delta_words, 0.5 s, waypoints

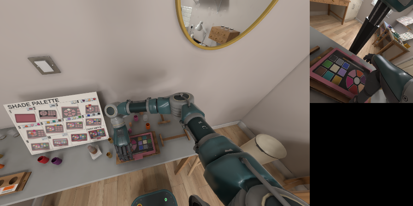R -139 577 228, 10 99 -2, 23 -4 -97, 96, tips 15 -25 116, 21 117 116, 4 118 118, -12 119 114, -28 114 95. Base. Camera 628, 0 72 69, 100 0 0

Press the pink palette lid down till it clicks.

R right 40 away 10 tipaway 1 cw 1 tipleft 6t500513507i500486509m500489507r500488507l500488509
